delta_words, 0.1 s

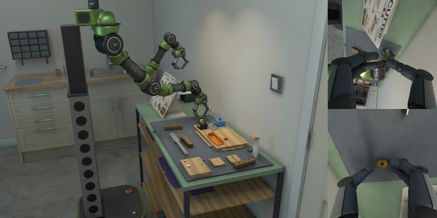R 243 734 1904, 0 100 0, -96 -1 -27, 35, tips 0 -26 145, 12 25 146, -12 26 147. L 109 420 2018, 6 99 -10, 86 0 51, 15, tips 0 16 130, 12 -15 131, -12 -16 130. Base. Camera 778, -1 34 94, 100 3 0

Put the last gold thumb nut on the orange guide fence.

R down 17 near 1 tipaway 0 close 1t500500500i500500500m500499500 L right 0 open 1t500500500i500499500m500500500 B500500500
